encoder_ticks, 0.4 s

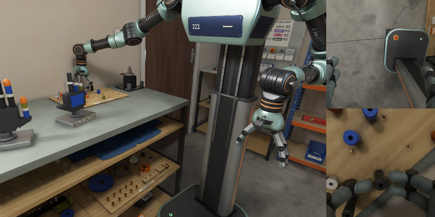R joints 9 60 42 63 -70 -10, 351 -750 882, 8 -5 -100, 84 -54 9, 22, tips 0 -20 129, 12 19 130, -12 19 131. L joints -53 15 141 9 -88 102, 151 261 877, 0 0 -100, 0 -100 0, 126, tips 0 75 145, 12 -74 147, -12 -74 147. Torso joints 815. Base. Camera 764 457 1226, -63 -69 -36, -75 66 4
2155,2731,2523,2765,1255,1938,22,0,-20,129,12,19,130,-12,19,131,1448,2220,3656,2151,1050,3205,126,0,75,145,12,-74,147,-12,-74,147,815,0,0,2048

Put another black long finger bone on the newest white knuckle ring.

2158,2727,2519,2760,1259,1937,16,0,-15,129,12,15,130,-12,15,131,1448,2219,3655,2151,1050,3205,126,0,75,145,12,-74,147,-12,-74,147,815,0,0,2048
